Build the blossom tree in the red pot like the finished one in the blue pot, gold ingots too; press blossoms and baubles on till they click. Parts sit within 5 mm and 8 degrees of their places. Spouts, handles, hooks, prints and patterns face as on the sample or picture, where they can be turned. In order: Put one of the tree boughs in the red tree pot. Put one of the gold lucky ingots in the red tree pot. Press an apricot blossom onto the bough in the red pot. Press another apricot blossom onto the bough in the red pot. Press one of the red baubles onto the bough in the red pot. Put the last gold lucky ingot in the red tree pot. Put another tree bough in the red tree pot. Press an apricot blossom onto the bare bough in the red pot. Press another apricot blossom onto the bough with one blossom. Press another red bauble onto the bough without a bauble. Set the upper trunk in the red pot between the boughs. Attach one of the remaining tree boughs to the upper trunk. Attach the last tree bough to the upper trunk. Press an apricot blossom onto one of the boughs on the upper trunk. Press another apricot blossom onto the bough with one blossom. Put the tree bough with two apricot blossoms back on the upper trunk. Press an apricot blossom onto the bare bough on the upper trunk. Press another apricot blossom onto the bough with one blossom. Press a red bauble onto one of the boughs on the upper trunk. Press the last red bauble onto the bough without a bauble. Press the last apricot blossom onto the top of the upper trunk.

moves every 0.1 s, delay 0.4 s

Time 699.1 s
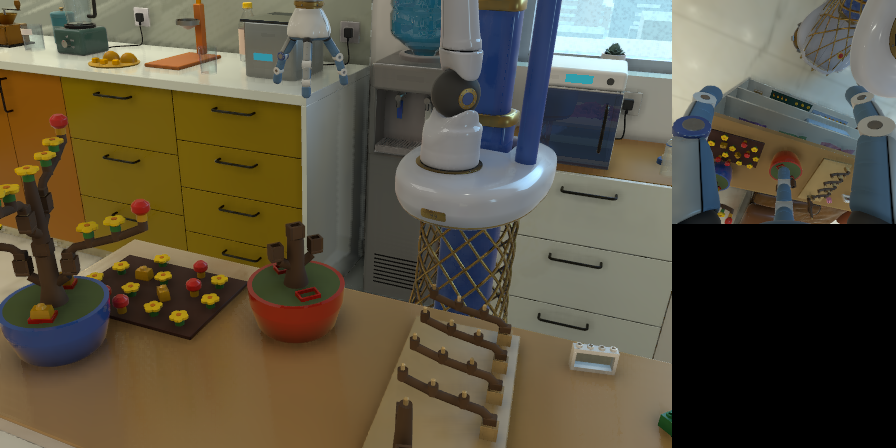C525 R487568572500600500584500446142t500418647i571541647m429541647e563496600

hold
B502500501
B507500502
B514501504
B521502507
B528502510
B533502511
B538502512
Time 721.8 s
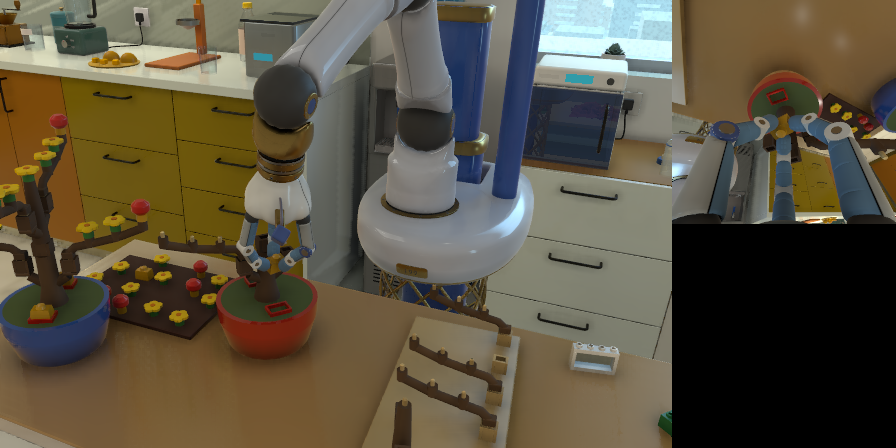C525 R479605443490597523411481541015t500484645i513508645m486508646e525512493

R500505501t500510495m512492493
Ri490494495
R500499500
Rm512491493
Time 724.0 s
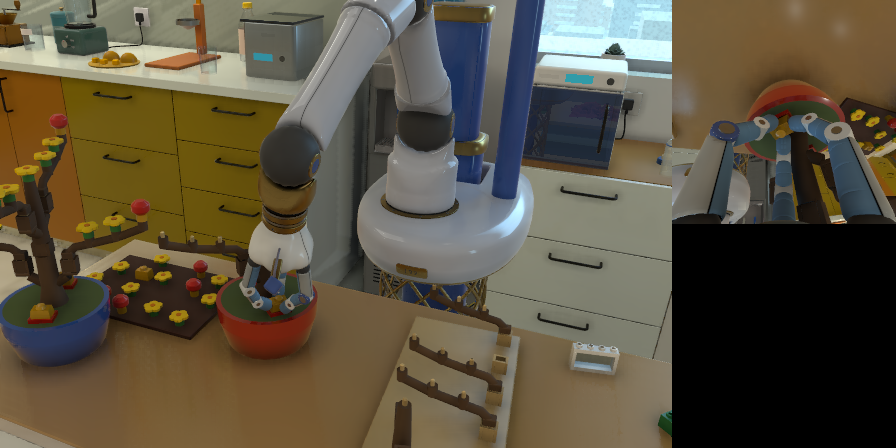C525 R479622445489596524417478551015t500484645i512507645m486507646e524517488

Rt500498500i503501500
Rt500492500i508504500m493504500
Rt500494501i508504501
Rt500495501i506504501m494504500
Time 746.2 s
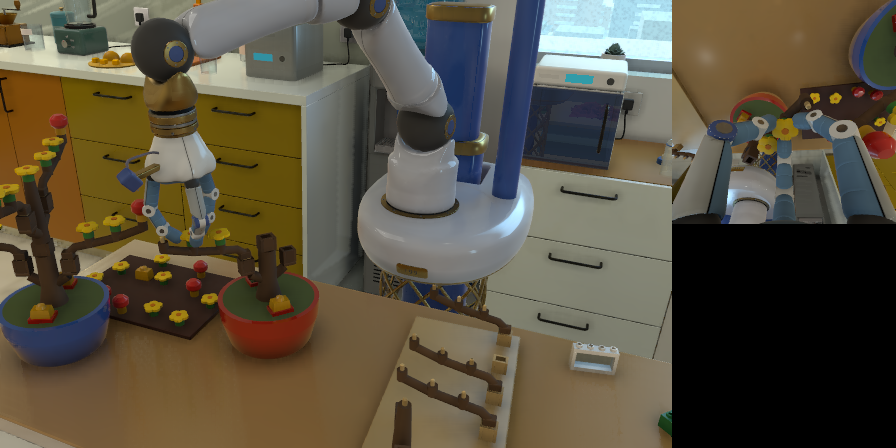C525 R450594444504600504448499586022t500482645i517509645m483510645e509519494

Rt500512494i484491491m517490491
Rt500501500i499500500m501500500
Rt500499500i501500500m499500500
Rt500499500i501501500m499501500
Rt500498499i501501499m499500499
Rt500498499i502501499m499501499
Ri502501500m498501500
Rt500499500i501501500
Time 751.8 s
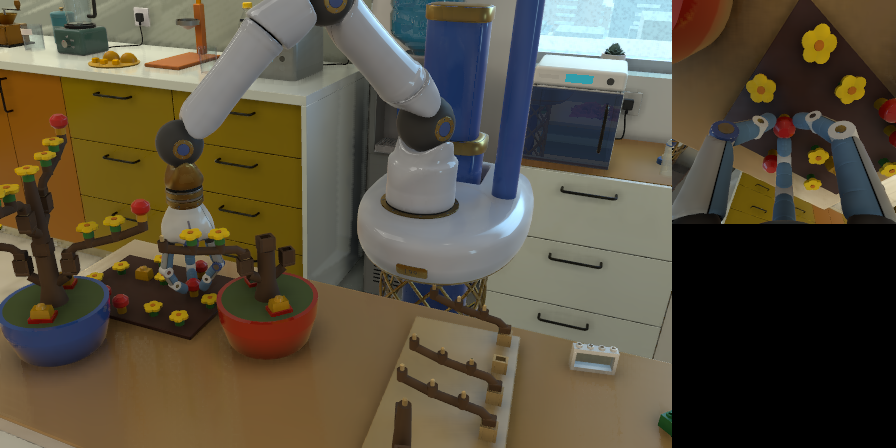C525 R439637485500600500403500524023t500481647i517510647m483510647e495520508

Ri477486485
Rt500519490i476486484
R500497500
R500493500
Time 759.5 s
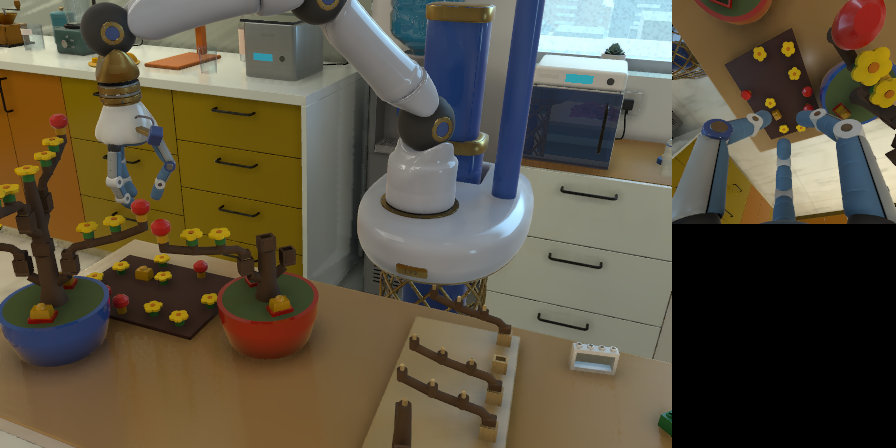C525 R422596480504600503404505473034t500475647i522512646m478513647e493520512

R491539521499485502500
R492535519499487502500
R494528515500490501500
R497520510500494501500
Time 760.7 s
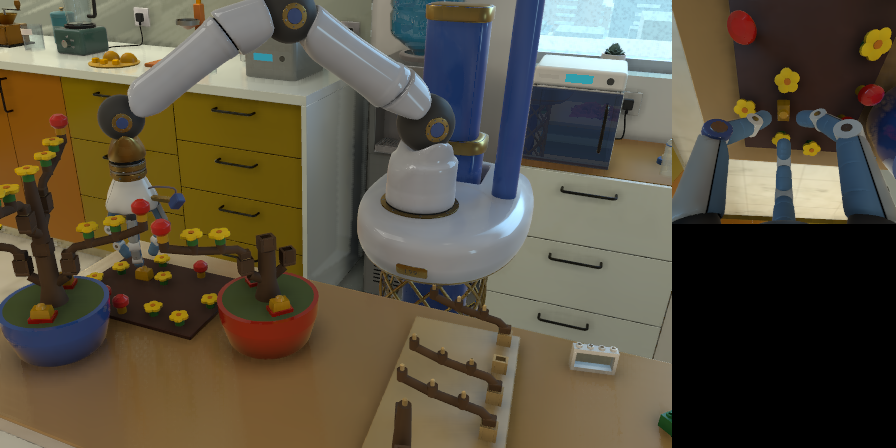C525 R413631499500600501426500433034t500475647i522512646m478513647e481529521

R501511501
R501515500
R500515500
R500512500
R500508500
hold
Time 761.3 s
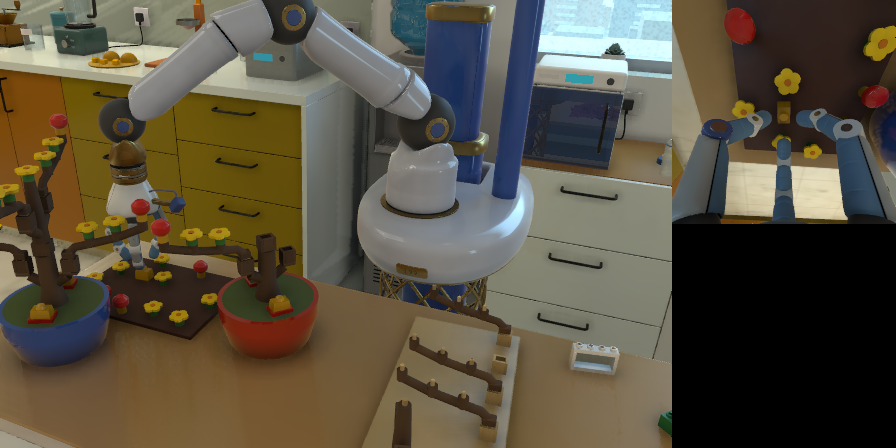C525 R413634499500600501426500433034t500475647i522512646m478513647e480529521

R500501500
hold
hold
Rt500506500i496498500m504498500
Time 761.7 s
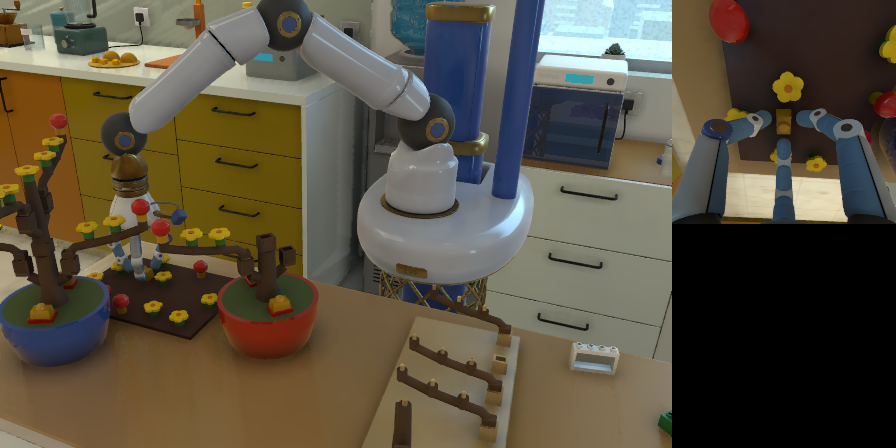C525 R413639499500600501426501433034t500475647i522512646m478513647e478532520

hold
Rt500506500m504498500
Rt500504500i496498500m505497500
Ri496498500
Rt500505498i494497498m506496498
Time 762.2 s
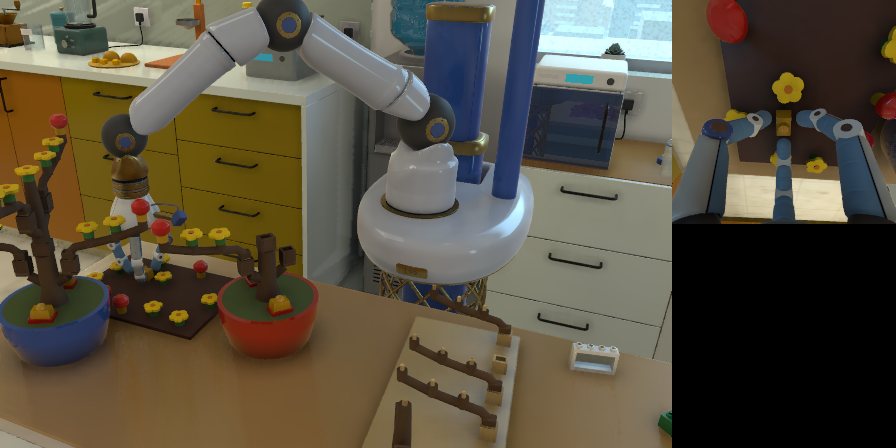C525 R413639499500600501426500433033t500476647i521512646m478512647e478532520

Rt500501500i499499500m502499500
Rt500503499i498498499m503499499
Rt500506498i494496497m507497497
Rt500507497i492495496m508495496
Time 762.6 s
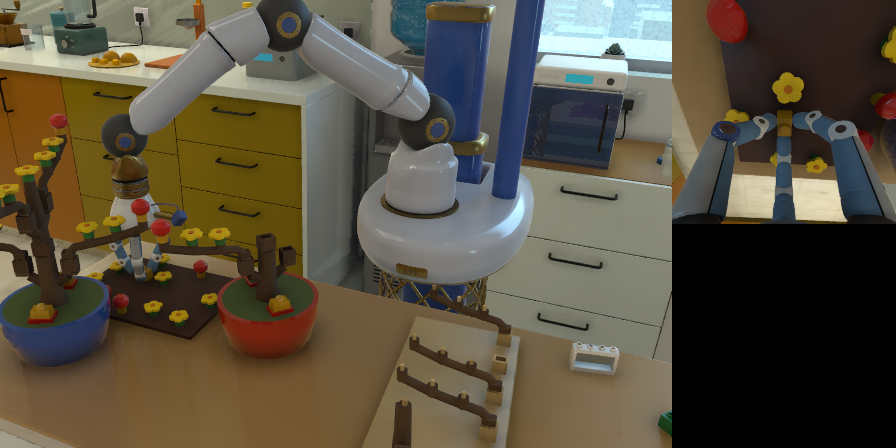C525 R413639499500600501426500433021t500482647i517510646m484509647e478532520

Rt500505498i494496497m506496497
Rt500504498i496497498m503497498
Rt500503499i497498499m502498499
Rt500502499m502499499
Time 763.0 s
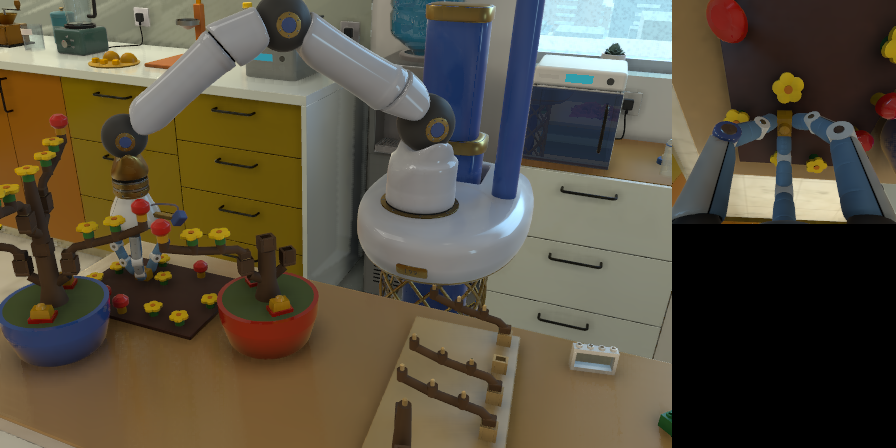C525 R413639499500600501426500433018t500484647i516509646m486509646e478532520

R500497500i498499499m502499499
R500493500t500502499m501499499
R502488499499499499500i498499499
R506483497498497499500i498498499
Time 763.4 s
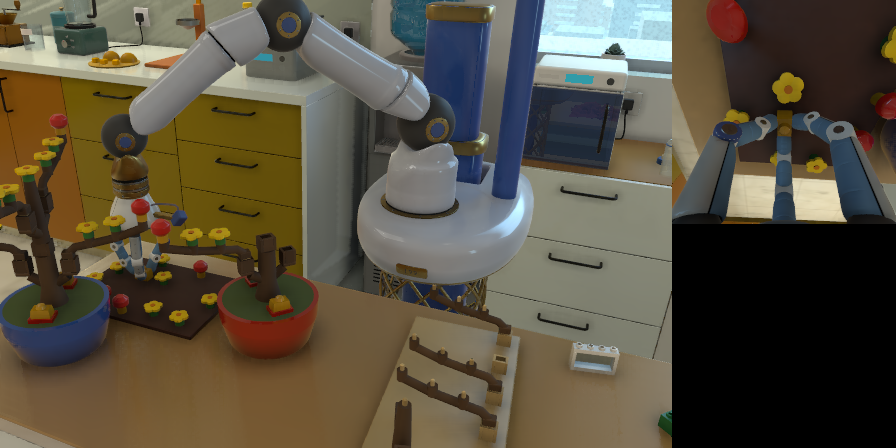C525 R413639499500600501426500433017t500484647i515509646m486508646e478532520

R513479493497494498500t500503499i497497499m503498499
R521475487495491498500i496497498
R528472483494488497500m504498498
R534472481493485497500
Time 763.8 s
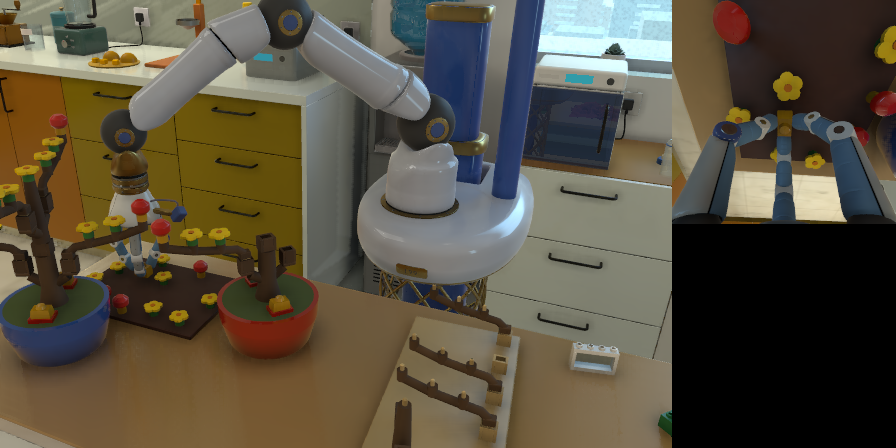C525 R413636499500600500426500432018t500484647i515509646m486508646e479531521

R537476481493484498500i497498499m502499499
R538480481493484499500i498498499
R539484481494484499500
R540487481494483499500t500502499
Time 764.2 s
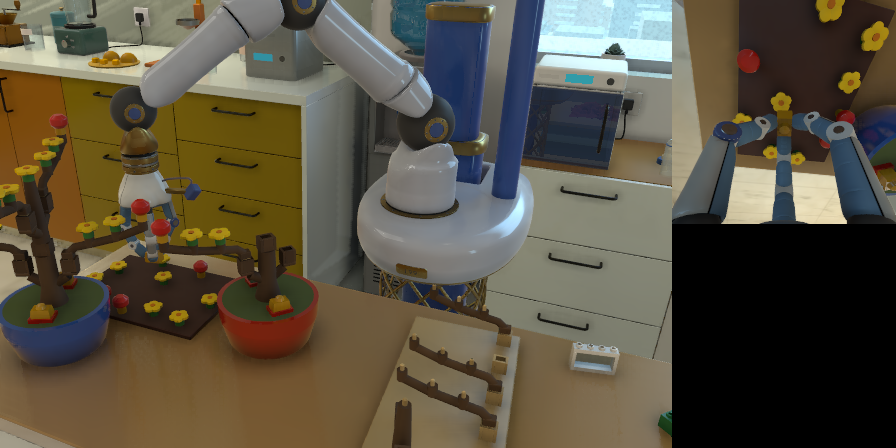C525 R422626494503600494435497424017t500484647i515509646m486508646e485522524

R541490479494483500500
R542494478495483500500m501499500
R541498477495484501500
R538502477496486501500m502499499
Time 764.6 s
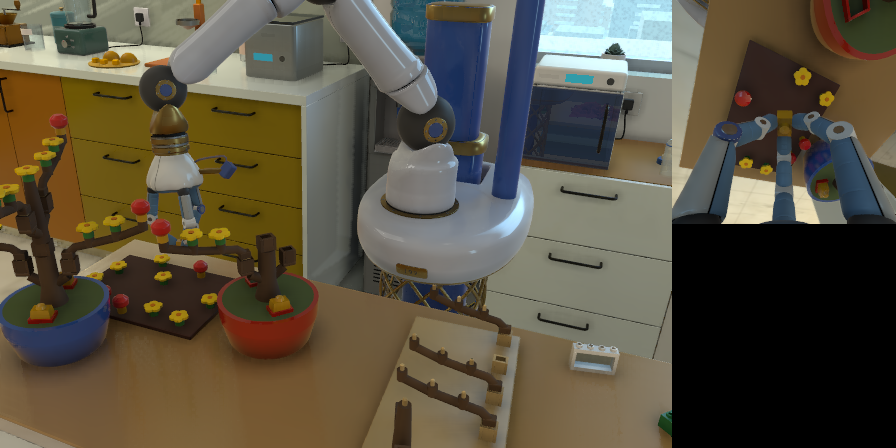C525 R438617486507599485455490411018t500484647i515509646m486508646e496512527

R532504479497488501500
R525504482498491501500
R517505488498494500500
R508506494t500503499
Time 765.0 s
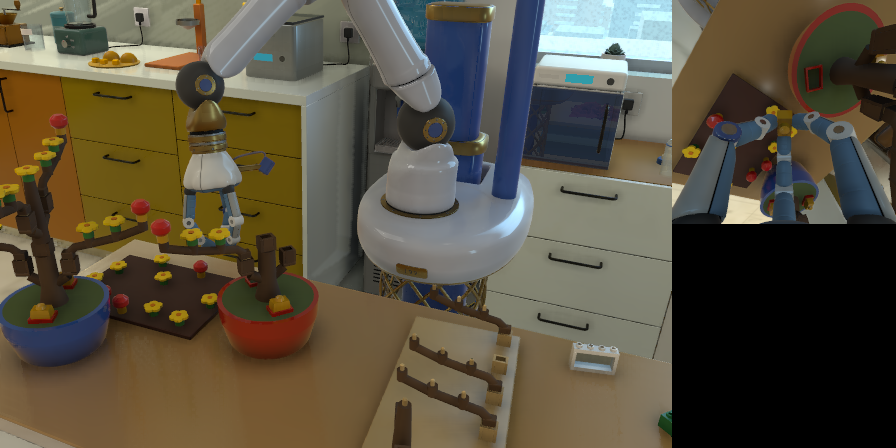C525 R456614476510597480479482404018t500484647i515509646m486508646e505507529

R502505498i497497498
R500503500
hold
Ri497498499
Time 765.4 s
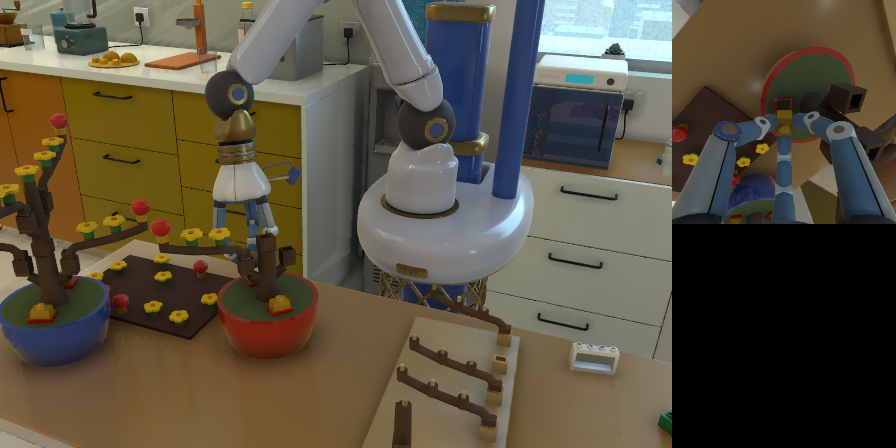C525 R468616469511597478493479403018t500484647i516509646m486508646e508505527

R500499500
hold
hold
hold
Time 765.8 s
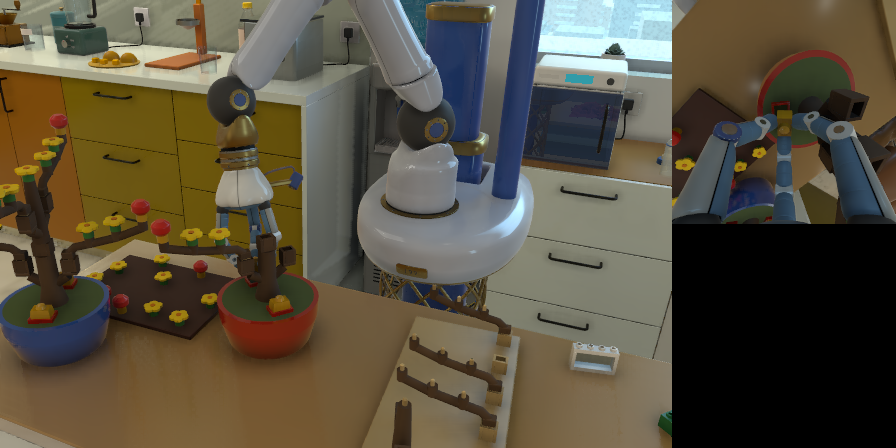C525 R468618468512597477493478403018t500484647i515509646m486508646e507506527

R500504500m501499500
R500507500t500502499i498498499
R500506500
R500505501
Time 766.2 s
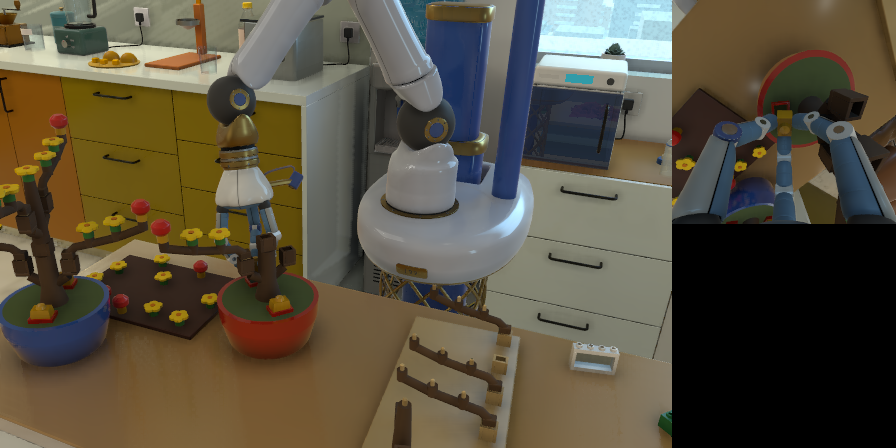C525 R468617468512597477493478403018t500484647i515509646m486508646e507506527

R500504501m500499499
R500503500
R500503500
R500503500i497498499m502499500
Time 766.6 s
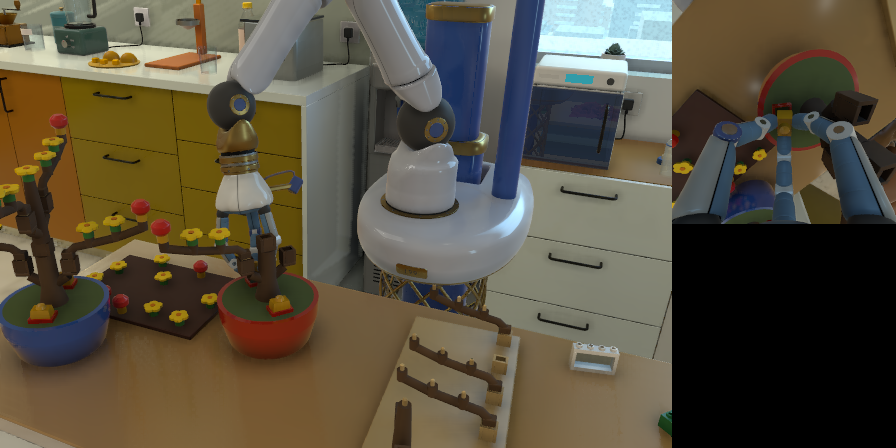C525 R468620468512597477493478403018t500484647i515509646m486509647e506506526

Rt500503498i496497498m504498499
Rm503498499
hold
Rt500503499
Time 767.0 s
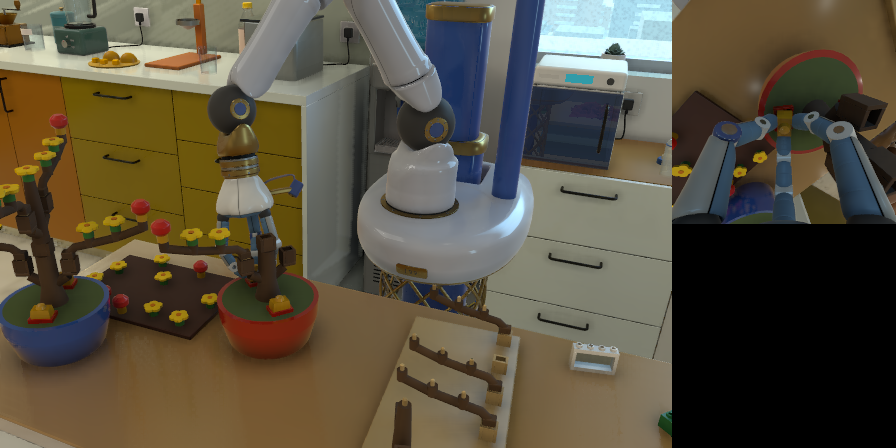C525 R468621469512597477493478403018t500484647i515509646m485508646e505507526

Rt500502499i497498498m502499499
Rt500501500i499499500m501500500
Rt500499500i501500500m499500500
Ri501501500m499501500
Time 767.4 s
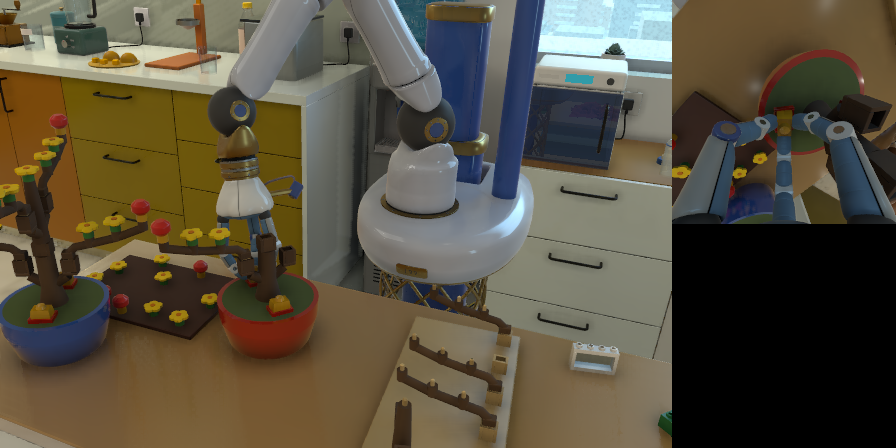C525 R468622469512597477493478403017t500484646i515509646m486508646e504507526

Rt500498500i502501500m498501500
Rt500497500i502501500m497502500
Rt500494500i505503500m494503500
Ri504502500
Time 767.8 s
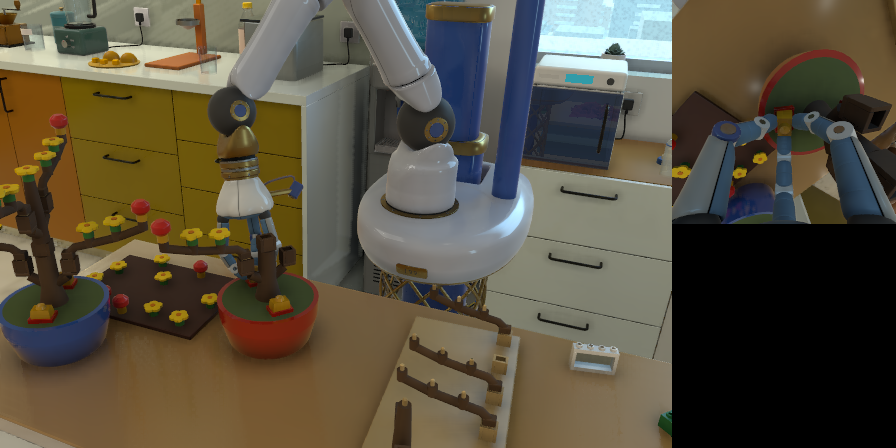C525 R468622469512597477493478403018t500483646i516509646m486508646e504507526

Rt500496500m496502500
hold
hold
hold
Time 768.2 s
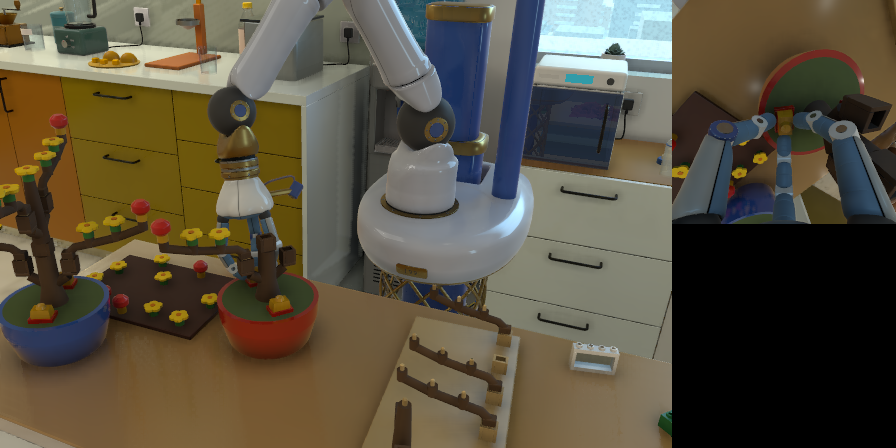C525 R468622469512597477493478403025t500480646i518511646m483510646e504507526

R500499500
R500495501
R500491503
R504487506501501500500
R510484510502501500500
R520480514504502501500
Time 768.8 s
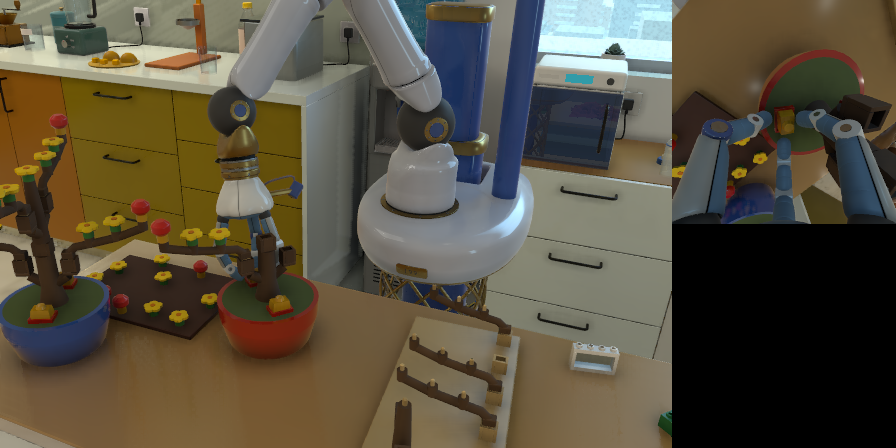C525 R468622469512597477493478403033t500476646i521512646m479512646e504507526

R530478515506502501500
R541480509507503501500
R547485501507504501500
R550491493507504501500
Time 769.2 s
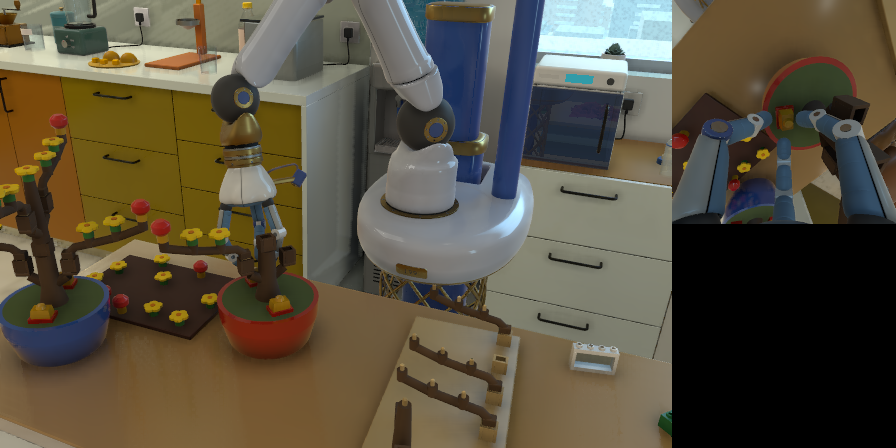C525 R470616471512597479492479402033t500476646i521512646m479512646e510504528

R551496486507504500500
R551500483506504500500
R551502484505505500500
R551503484505505500500
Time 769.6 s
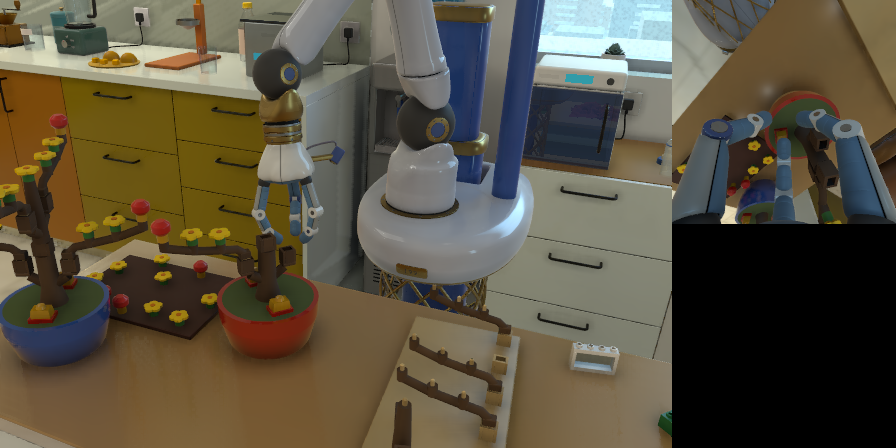C525 R486608475508599487488488401033t500476646i521512646m479512646e528498531

R551504484504505500500
R551506483503506500500
R550507483503506499500
R549509482502506499500
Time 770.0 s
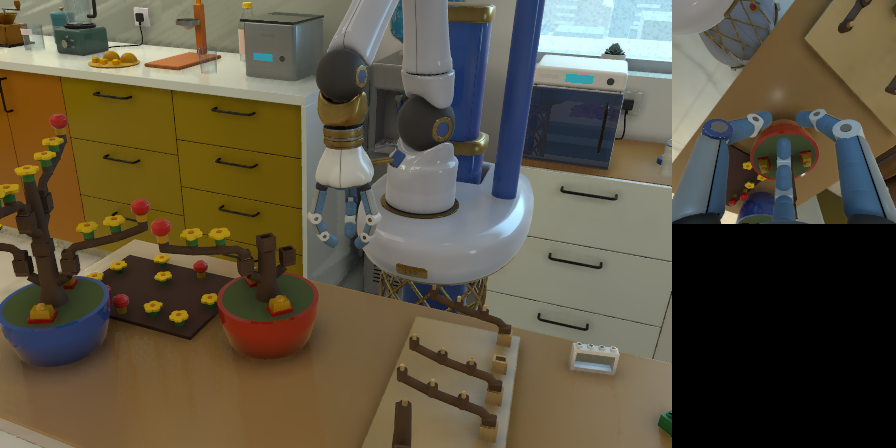C525 R506607470506600495482496402033t500476646i521512646m479512646e537496530

R549511481502506500500e488506476
R548513479501506500500
R546514478501506499500
R543516479501505499500
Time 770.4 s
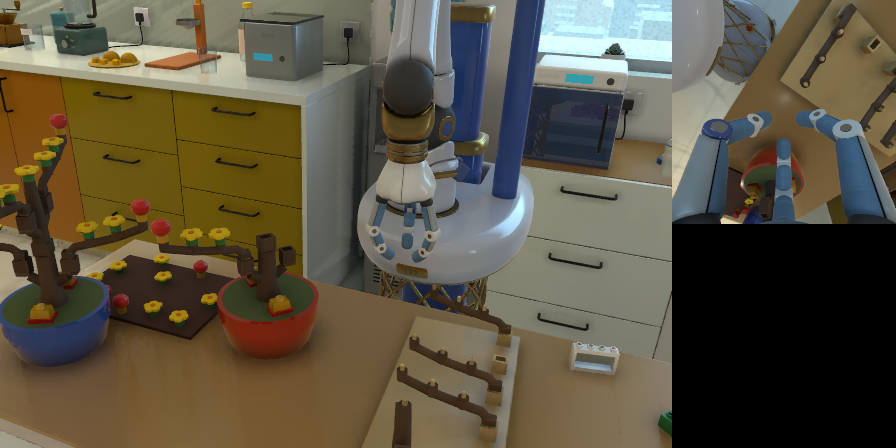C525 R531610463504600501473502404033t500476646i521512646m479512646e537497526

R538518480500505499500
R529519484500504499500
R519519490500503500500
R510515495
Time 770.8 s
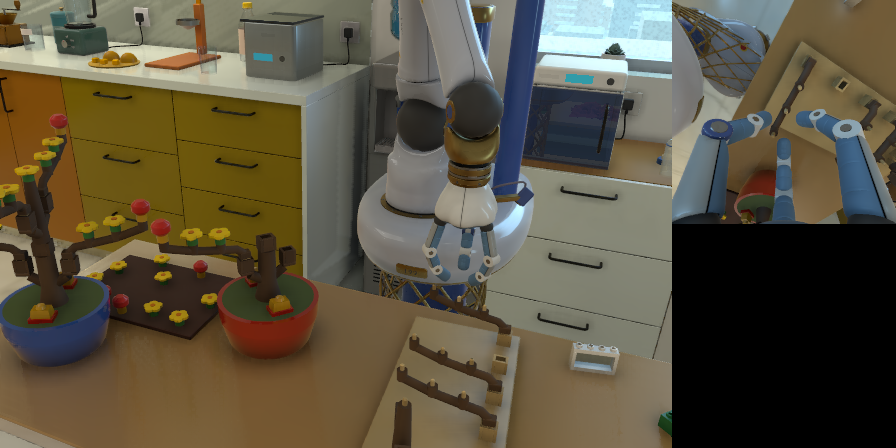C525 R551615455503600504465505407033t500476646i521512646m479512646e533501513

R503510498
hold
R499501501
hold
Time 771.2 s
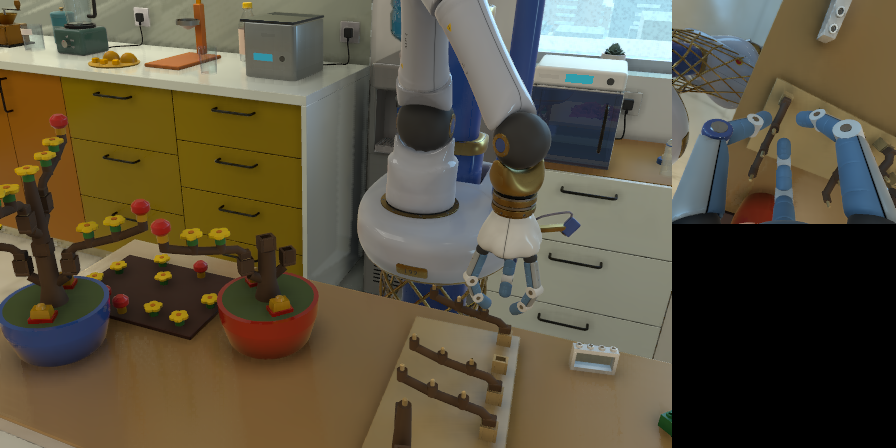C525 R565624448503600505459506409033t500476646i521512646m479512646e535507500

R500500500
hold
hold
R500505500
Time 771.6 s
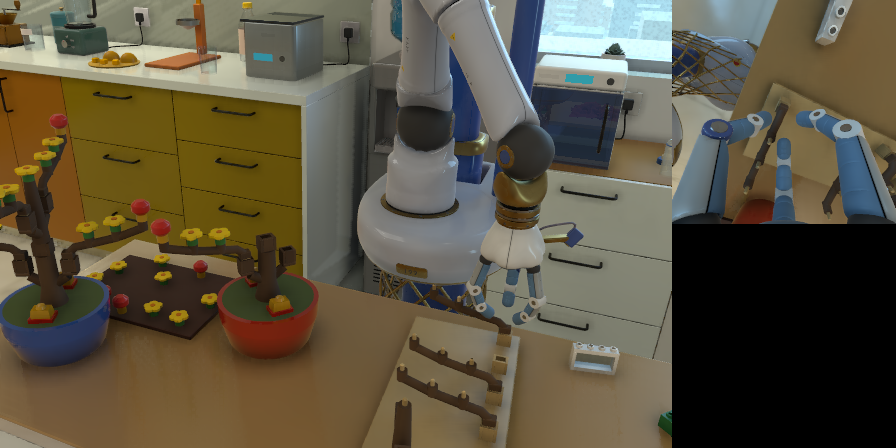C525 R565626448504600505459506409033t500476646i521512646m479512646e535508498

R500511500
R500514500
R500514500
R500512501
R501508501
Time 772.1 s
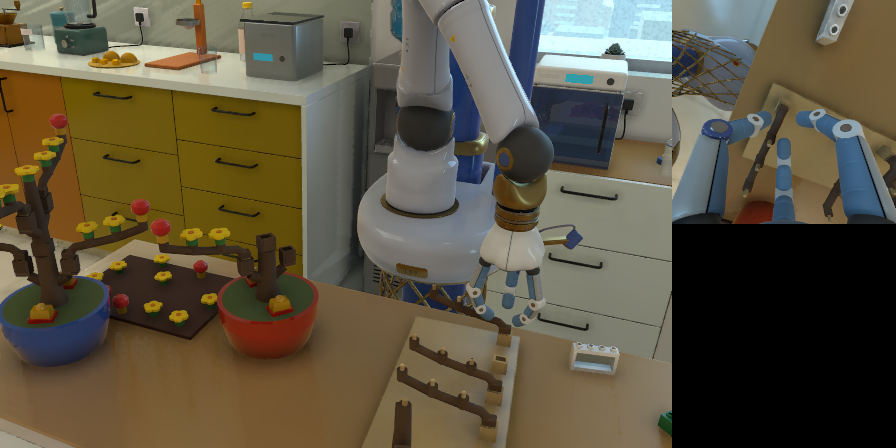C525 R565628448504600504459506409033t500476646i521512646m479512646e535508497

R500504500
hold
hold
hold
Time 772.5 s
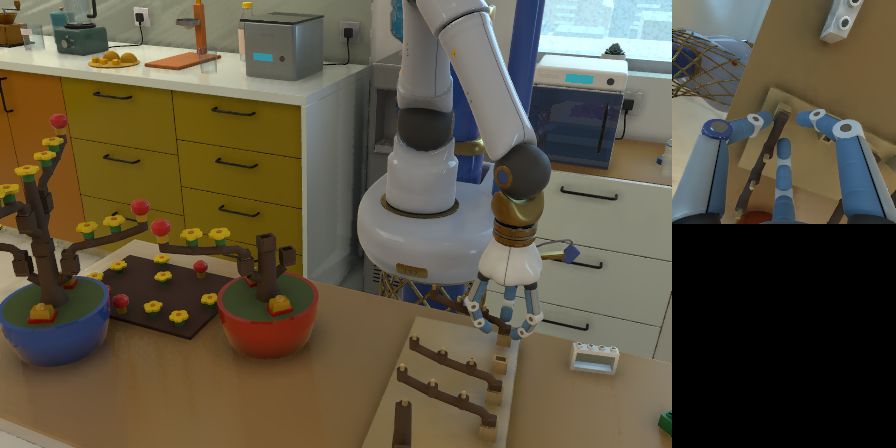C525 R565633448504600505459506409033t500476646i521512646m479512646e535511493

R500499501500508500500t500502500i498499500m502499500
R500500502500515500500t500508500i493496500m507496500
R500500502500512501500t500512500i490494500m510494500
Rt500503499i496498499m504498499
Rt500510495i486492492m514492492
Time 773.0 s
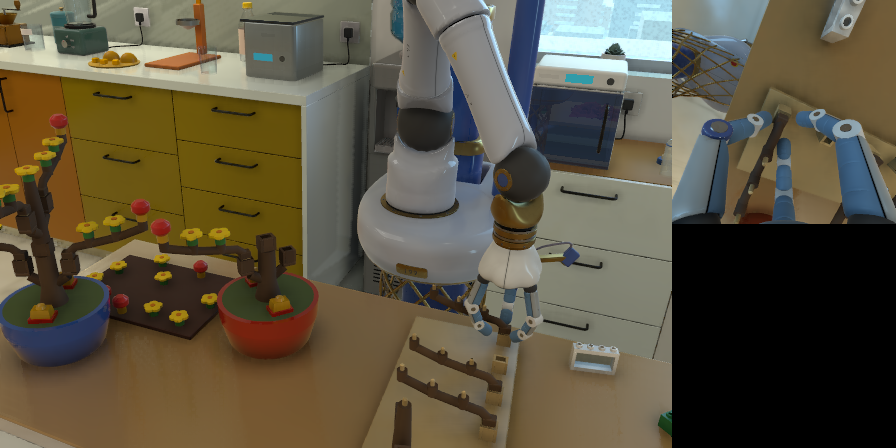C525 R566634448504600504459506409033t500476646i521512646m479512646e535511492

Rt500519488i477487483m524486482
Rt500525485i472484478m529483477
R500499499500500499500i476485481m523485482
R500499500499499496500t500524486i476484481
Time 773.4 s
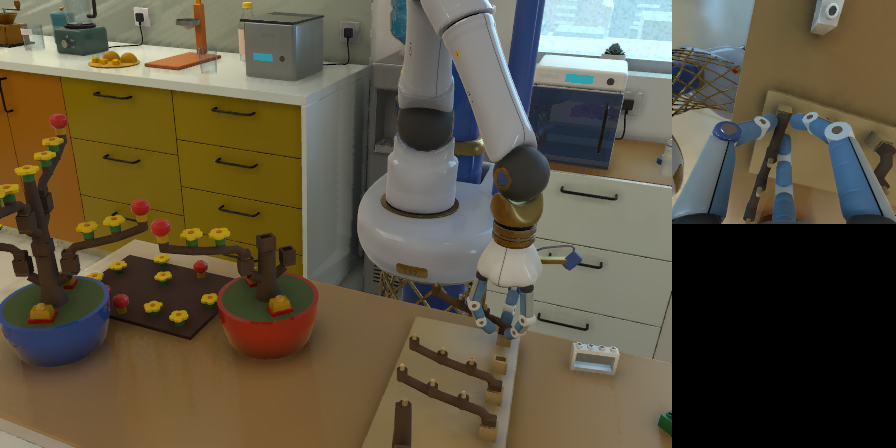C525 R566634449503600504446505416018t500483647i514508647m485509647e537510493

R499498500498498494500m520485484
R498496500498499495500i477483481
R499495501i478482480m520484484
R500495501
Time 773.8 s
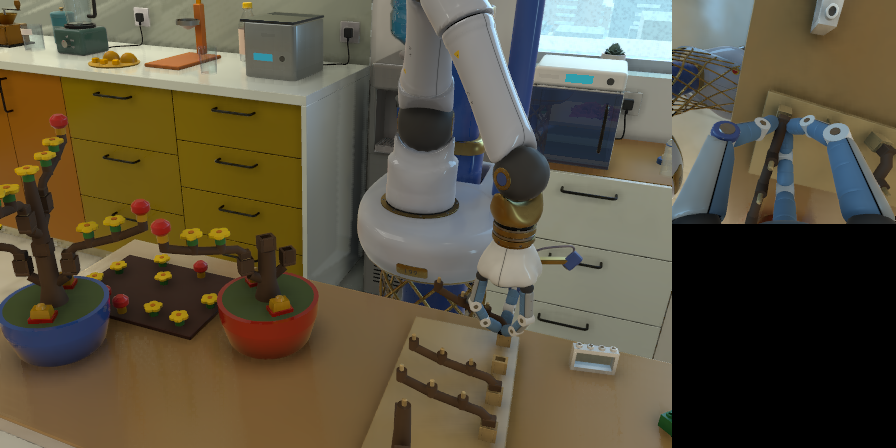C525 R566634449504600504446506416008t500485645i509507643m493507642e536510493

R500496500
R499497500t500522487i481482483m517486487
Rt500517491i487485489m510489493
hold
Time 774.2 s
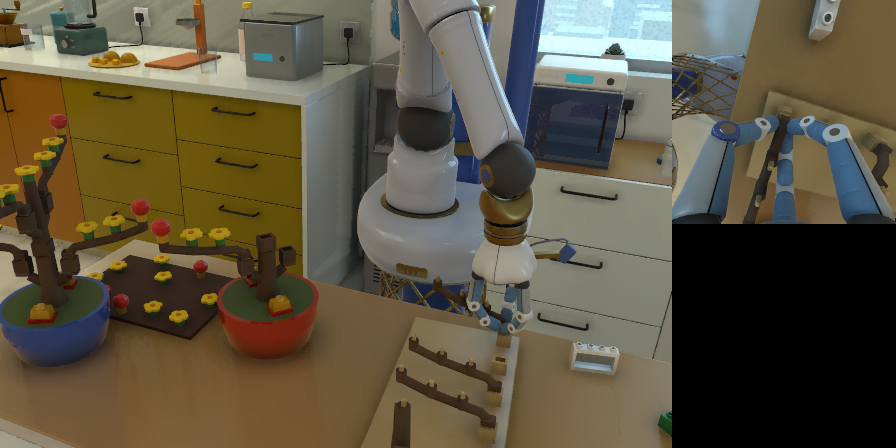C525 R565633449511599502448507415008t500485645i508507643m493506642e533509495

Ri487484489m511489492
R500499500
R500495500
R500490500
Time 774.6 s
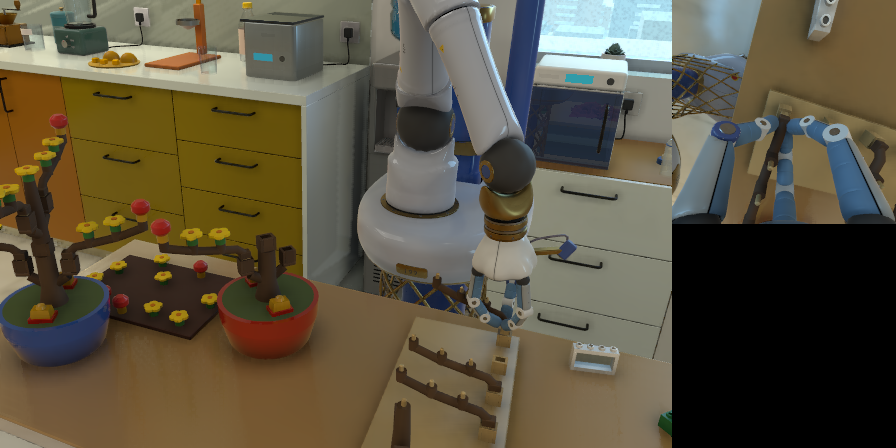C525 R565632449511599502447507415008t500485645i508507643m492506643e533509496

R498487501500502500500
R494487502500504501500
R489488502501509501500t500519489i488484488m511489492
R484490503501513501500
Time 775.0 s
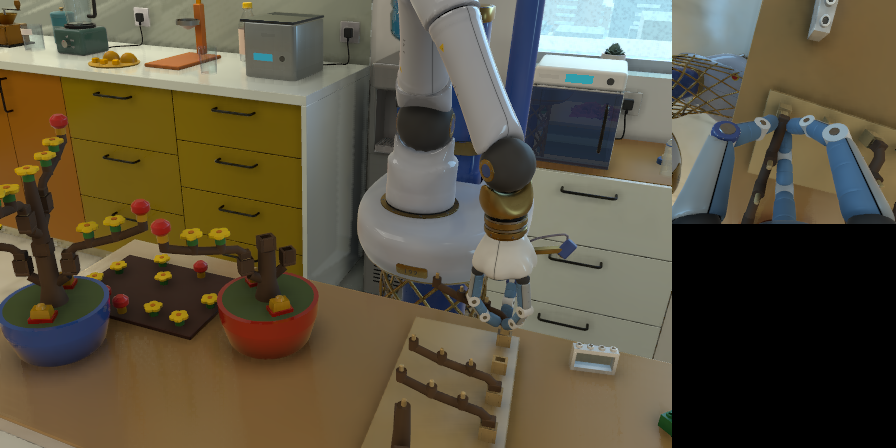C525 R565631449511599502447507415009t500484645i509507644m492506643e533509497

R480490504500516502500
R479489504500518502500
R479489504501518502500i488483488m510490493
R479489504501518502500
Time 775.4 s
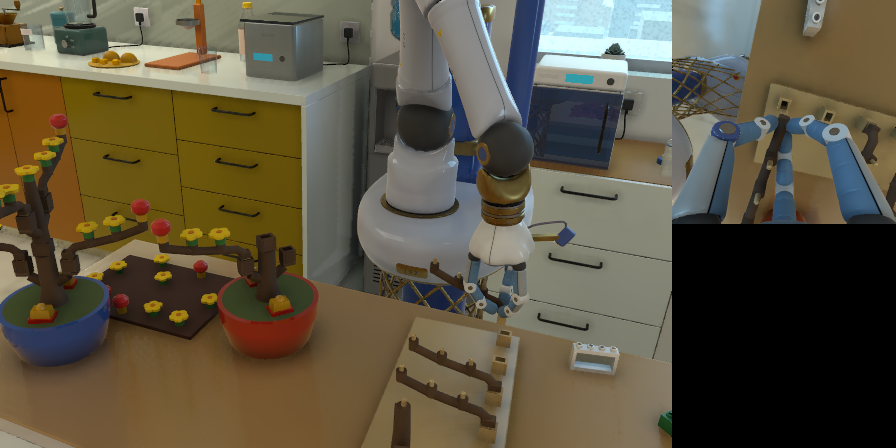C525 R563626449510600501441507419009t500484645i509507644m492506643e533506501

R480490504500519502500
R480490503500519502500
R480490503500518502500t500520488m509490493
R480491503500518502500
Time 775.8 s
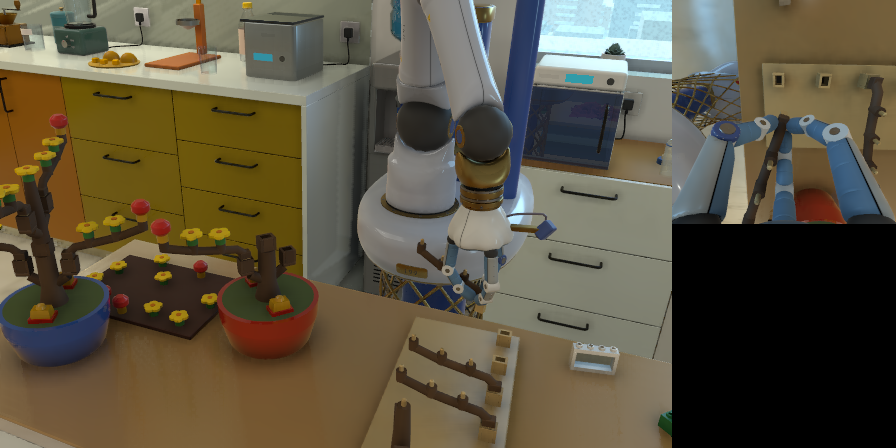C525 R554621451507600500423505437009t500484645i509506644m492506643e534502508

R481491504500519501500
R481491503500518501500
R481491503500518501500t500521488i488482488m508490494
R481491503499518501500
